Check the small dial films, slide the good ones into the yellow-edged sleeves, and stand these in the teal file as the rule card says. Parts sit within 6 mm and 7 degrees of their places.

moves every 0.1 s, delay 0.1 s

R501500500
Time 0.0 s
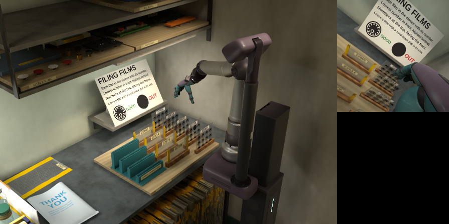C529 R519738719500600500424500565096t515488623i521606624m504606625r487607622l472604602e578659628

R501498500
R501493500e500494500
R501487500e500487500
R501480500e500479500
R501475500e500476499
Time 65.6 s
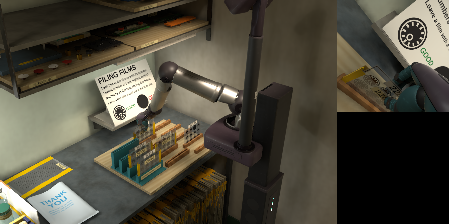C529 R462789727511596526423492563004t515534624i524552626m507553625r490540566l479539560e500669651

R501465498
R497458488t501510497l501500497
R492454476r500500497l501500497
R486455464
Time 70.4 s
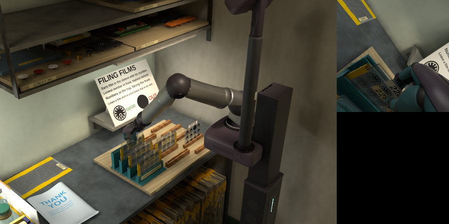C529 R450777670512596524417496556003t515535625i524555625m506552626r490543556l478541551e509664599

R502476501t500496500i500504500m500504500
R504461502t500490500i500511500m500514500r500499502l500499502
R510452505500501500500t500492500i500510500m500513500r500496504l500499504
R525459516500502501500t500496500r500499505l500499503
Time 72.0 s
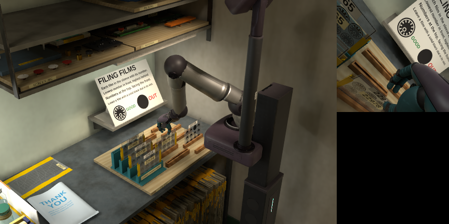C529 R495782700511596526423492563024t515527624i523566625m506566626r490540566l479539560e505657628

R502509500
R501502500
hold
hold
R500508500t500506500i500496500m500495500
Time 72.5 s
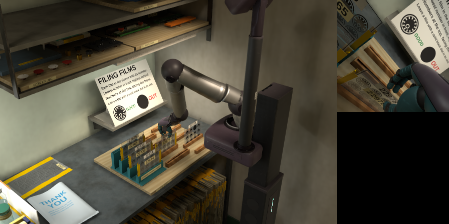C529 R495784700511596526423492563024t515527624i523566625m506566626r490540566l479539560e503659629

R500516499
R500520499i500496500m500494500
R500517499t500505500i500495500m500494500
R501510500t500504500m500494500
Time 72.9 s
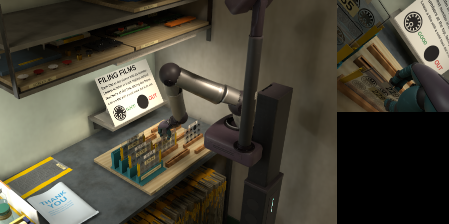C529 R494790699511596526423492563010t515534625i524560625m506559626r490540566l479539560e500665629

R502505500t500505500i500495500m500494500
Rt500505500i500495500m500494500
Rt500505500i500495500m500494500
Rt500500499i500495500m500499499
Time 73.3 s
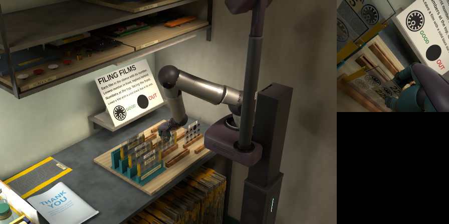C529 R494791699511596526423492563003t515537625i524555626m506554627r490540566l479539560e500667629

R501498500t500504498i500499499m500497498
R501491500t501510497i499498499m500495497r500500499l500500499
R501480500t502515496i499496498m500493497r500500497l501500497
R501468501t502516495i499495498
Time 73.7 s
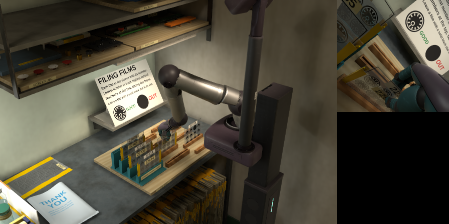C529 R494788699511596526423492563002t515538625i524555625m507554626r490540565l479539559e501664629

R499461502t501514495i499494497m499492496r500500497
R488457510r500500497l501500497
R475455519
R462456525r500500497
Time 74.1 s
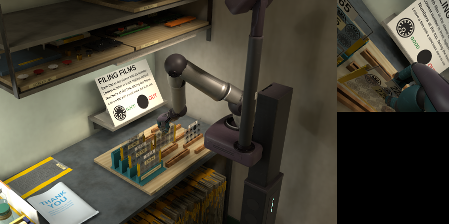C529 R488772703511596526423492563001t515539624i524555625m506554626r490540561l480539555e509650629

R456458523501500499500r500500497l500500498
R453460507502500499500
R451463489503500498500
R450471472503500498500i498494498r499501498l500501498
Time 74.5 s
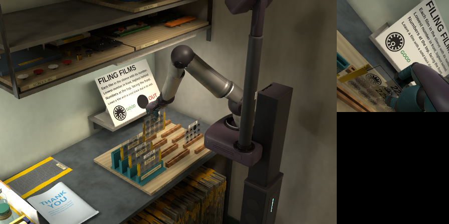C529 R474760706512595527423492563001t515539624i524555625m506554626r491540558l479539553e514644626

R449480463503500498500
R449491458503500498500
R449497457
R449504458r500502499l500501499
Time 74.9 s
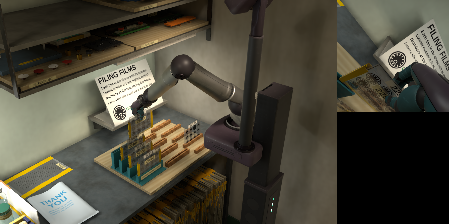C529 R453755690515594531423492563001t515539624i523555625m506554626r490541557l479540552e513652607

R452508461
R461512469
R473511478
R486508488
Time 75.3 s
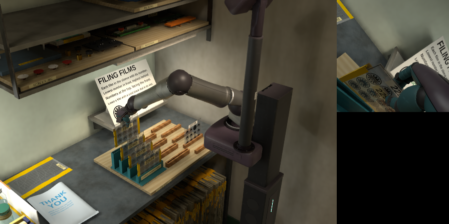C529 R440759680515594531423492563001t515539624i523555625m506554626r490542556l478541551e510662599

R495503495
hold
hold
hold
hold
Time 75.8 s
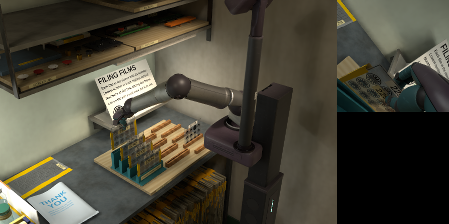C529 R439760679515594531423492563001t515539624i523555625m506554626r490542556l478541551e509664598

R501499499499497498500
R500499499499495496500
R500500499499495496500
R501503500
